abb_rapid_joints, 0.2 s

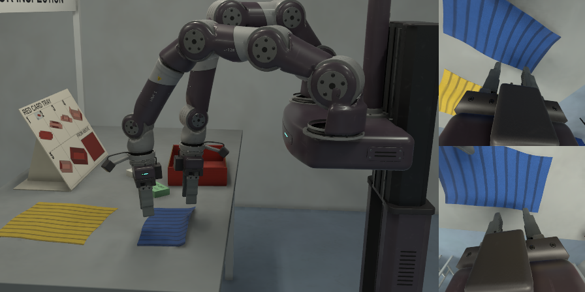R joints -21 38 40 90 -7 9 11, 401 -64 70, 5 0 -100, 29 -96 1, 46. L joints -19 65 8 74 3 36 -146, 501 34 71, -7 -1 -100, -30 95 2, 46. Torso joints 786. Base. Camera 255 1286 580, 5 -96 -26, -100 -5 1
T_ROB_R: MoveAbsJ [-20.8,38.0,40.3,90.1,-7.0,8.6,10.9], vmax, fine, tool0;
T_ROB_R: g_MoveTo 46.2;
T_ROB_L: MoveAbsJ [-18.7,65.4,8.4,74.0,2.8,35.9,-146.0], vmax, fine, tool0;
T_ROB_L: g_MoveTo 46.2;
Set_torso [785.8];
Set_base [0.0,0.0,0.0];

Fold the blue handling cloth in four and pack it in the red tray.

T_ROB_R: MoveAbsJ [-22.8,37.7,42.7,87.0,-12.3,9.0,24.6], vmax, fine, tool0;
T_ROB_L: MoveAbsJ [-19.8,68.1,7.1,70.3,2.6,38.8,-151.6], vmax, fine, tool0;
Set_base [0.1,-0.2,0.0];
